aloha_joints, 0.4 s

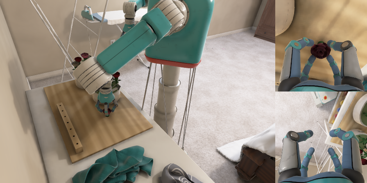R joints 60 52 -69 133 73 -90 70, 303 -177 267, 0 0 -100, 93 36 0, 54, tips 0 -33 123, 34 0 123, 0 34 123, -33 0 123. L joints 43 53 -89 111 -132 63 -83, 292 252 51, 0 0 -100, -94 -33 0, 43, tips 0 28 123, 31 0 123, 0 -29 123, -29 0 123. Torso joints 634. Base. Camera -41 955 723, 19 -79 -58, -96 -26 4
[0.745, 0.919, -1.551, 1.929, -2.308, 1.095, -1.446, 0.34, 0.000, 0.028, 0.123, 0.031, 0.000, 0.123, 0.000, -0.029, 0.123, -0.029, 0.000, 0.123, 1.044, 0.910, -1.208, 2.320, 1.267, -1.580, 1.214, 0.43, 0.000, -0.033, 0.123, 0.034, 0.000, 0.123, 0.000, 0.034, 0.123, -0.033, 0.000, 0.123, 0.634, 0.000, 0.000, 0.000]

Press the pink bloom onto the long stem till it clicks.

[0.745, 0.919, -1.551, 1.929, -2.308, 1.095, -1.446, 0.20, 0.000, 0.016, 0.119, 0.015, 0.000, 0.118, 0.000, -0.014, 0.118, -0.012, 0.000, 0.117, 1.044, 0.909, -1.208, 2.320, 1.267, -1.580, 1.214, 0.43, 0.000, -0.033, 0.122, 0.034, 0.000, 0.123, 0.000, 0.034, 0.123, -0.033, 0.000, 0.124, 0.634, 0.000, 0.000, 0.000]
